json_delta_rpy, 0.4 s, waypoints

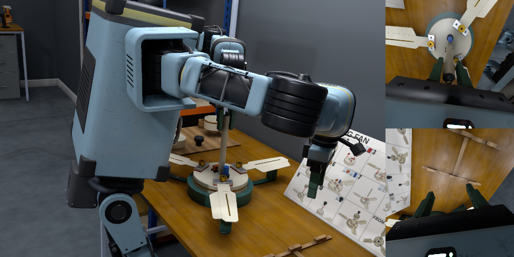R 381 -379 205, 0 0 -100, -76 -65 0, 74. L 287 -10 247, 0 1 -100, -100 -5 0, 30. Base. Camera -259 -1112 668, 34 88 -34, 94 -34 6

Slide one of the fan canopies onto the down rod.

{"right": {"position": {"x": -0.2, "y": 0.1, "z": 0.1}, "grip": 0.68}, "left": {"position": {"x": 0.0, "y": 0.1, "z": 20.0}, "rotation": {"roll": -0.1, "pitch": 0.1, "yaw": -0.3}}, "base": {"forward": 0.7, "left": 0.4, "turn_left": 0.0}}
